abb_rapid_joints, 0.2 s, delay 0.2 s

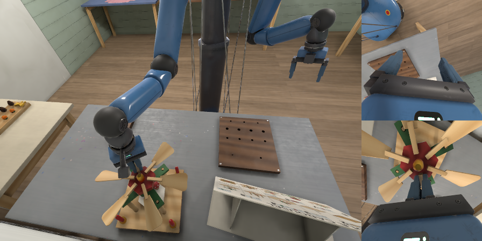R joints 30 33 72 1 -104 137, 563 -486 205, 4 0 -100, 24 -97 1, 9. L joints 17 -20 143 0 -112 -66, 310 287 233, 19 6 -98, 73 66 18, 94. Torso joints 818. Base. Camera 845 -347 721, -65 6 -76, 19 98 -8
T_ROB_R: MoveAbsJ [29.7,33.4,72.0,1.2,-103.5,137.0], vmax, fine, tool0;
T_ROB_R: g_MoveTo 9.0;
T_ROB_L: MoveAbsJ [17.2,-19.9,143.3,-0.1,-112.1,-65.7], vmax, fine, tool0;
T_ROB_L: g_MoveTo 94.0;
Set_torso [817.9];
Set_base [0.0,0.0,0.0];

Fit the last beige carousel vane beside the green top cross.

T_ROB_R: MoveAbsJ [29.7,33.3,71.0,1.2,-102.5,136.2], vmax, fine, tool0;
T_ROB_R: g_MoveTo 19.0;
Set_base [0.0,0.1,0.0];
